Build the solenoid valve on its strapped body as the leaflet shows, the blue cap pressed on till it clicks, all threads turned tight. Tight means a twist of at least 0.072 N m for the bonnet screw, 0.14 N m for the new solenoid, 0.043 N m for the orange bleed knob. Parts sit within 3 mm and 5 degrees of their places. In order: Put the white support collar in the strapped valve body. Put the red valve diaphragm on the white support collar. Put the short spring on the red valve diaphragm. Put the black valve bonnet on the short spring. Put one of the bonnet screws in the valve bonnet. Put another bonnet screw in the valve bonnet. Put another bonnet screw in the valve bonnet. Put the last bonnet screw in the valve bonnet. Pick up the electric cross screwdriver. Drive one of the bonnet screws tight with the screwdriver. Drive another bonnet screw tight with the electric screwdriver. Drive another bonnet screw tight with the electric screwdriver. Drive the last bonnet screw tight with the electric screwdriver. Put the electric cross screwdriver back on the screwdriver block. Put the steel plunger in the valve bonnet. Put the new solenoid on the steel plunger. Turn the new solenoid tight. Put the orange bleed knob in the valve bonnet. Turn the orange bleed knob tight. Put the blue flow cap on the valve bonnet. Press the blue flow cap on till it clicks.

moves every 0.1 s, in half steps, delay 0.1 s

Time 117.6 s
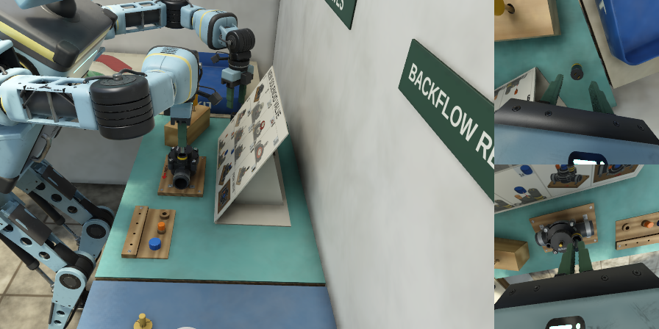C532 R465641496500600500505500400008e449580421 L497654584500600500562500579050e439592635

L500518500
L500508500
hold
hold
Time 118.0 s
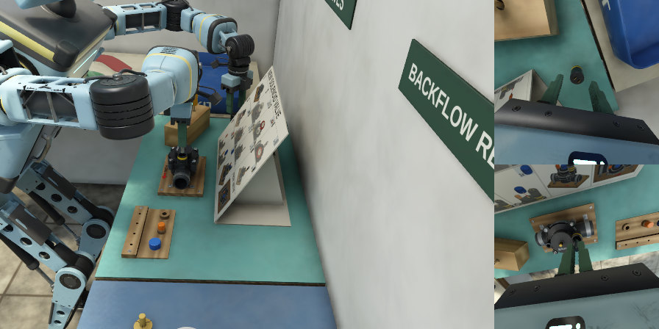C532 R465641496500600500505500400008e449580421 L497657584500600500562500579050e439593635

hold
R500504500
R500508500
R500510500
R500510500
R500510500
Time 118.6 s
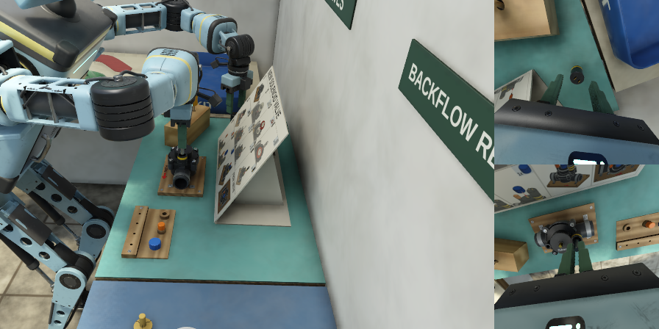C532 R465642496500600500505500400008e449581421 L497657584500600500562500579050e439593635

R500510500
R500510500
R500510500
R500512500
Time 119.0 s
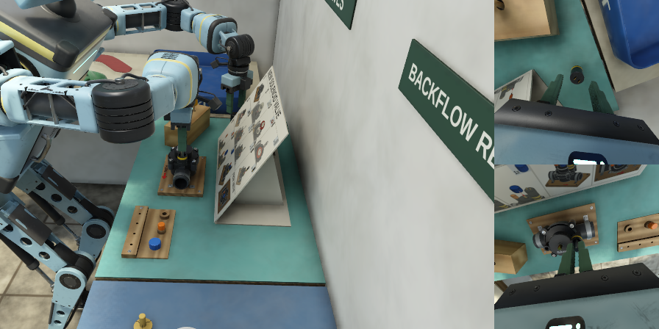C532 R465644496500600500505500400008e450582421 L497657584500600500562500579050e439593635

R500512500
R500510500
R500508500
R500508500
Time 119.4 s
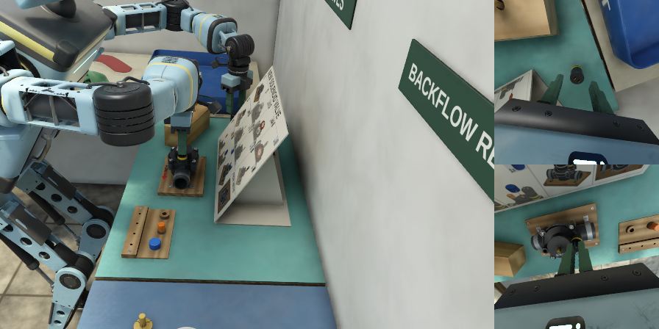C532 R465647496500600500505500400008e450583421 L497657584500600500561500579050e439593635

R500508500
R500500500
hold
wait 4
R500500500500500500510
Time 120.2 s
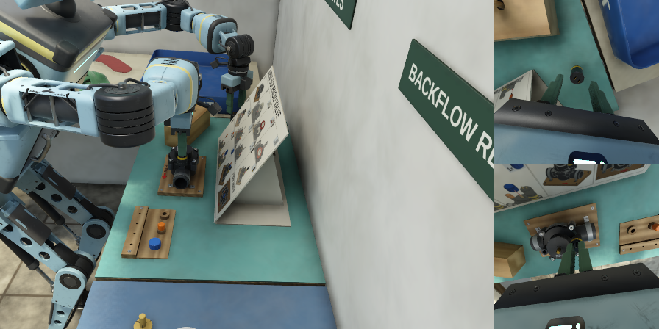C532 R465648496500600500505500400008e450584421 L497657584500600500562500579050e439593635

R500500500500500500508
hold
R500492500 L500506500
R500480500 L500514500
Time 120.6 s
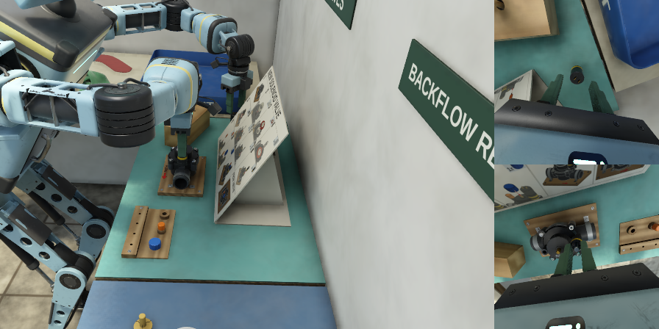C532 R465648496500600500505500400016e450584421 L497657584500600500562500579050e439593635

R500468494500492500500 L500526500
R500460486500480500500 L500536500
R498468465500466500500 L499538501
R495484442500454500515 L500530500
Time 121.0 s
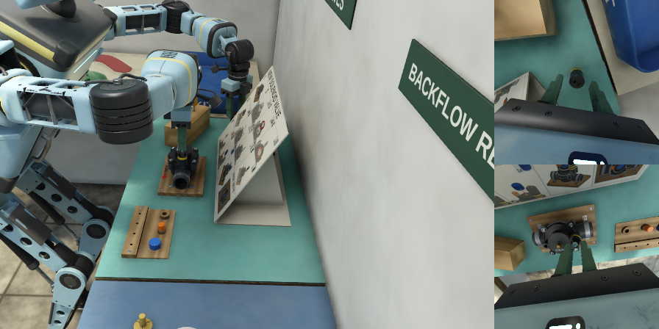C532 R465641494500600500512500401016e449581419 L497662584500600500561500579050e439596635

R494504424500446500500 L500520500
R492518417500444500500e455514428 L500510497500500500460
R491524412499440501500 L500504500500500500460
R491526410499432501500 L500502500500500500460
